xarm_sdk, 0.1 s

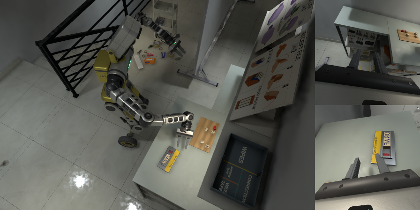R 536 -440 83, -8 -79 -61, -99 11 0, 45. L 469 269 230, 76 -30 -57, -37 -93 0, 36. Base. Camera 493 -954 1439, -11 51 -85, 99 15 -3
right.set_servo_cartesian([536.4, -440.4, 82.7, 179.8, -52.2, -96.0])
right.set_gripper_position(346)
left.set_servo_cartesian([468.7, 269.4, 230.1, -179.7, -54.9, -21.7])
left.set_gripper_position(277)
base.move(0.0, 0.0, 0.0)

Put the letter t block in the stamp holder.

right.set_servo_cartesian([535.7, -440.6, 83.2, 180.0, -52.2, -96.0])
left.set_servo_cartesian([468.2, 269.4, 230.5, -179.6, -55.0, -21.8])
base.move(39.3, 2.1, 5.0)
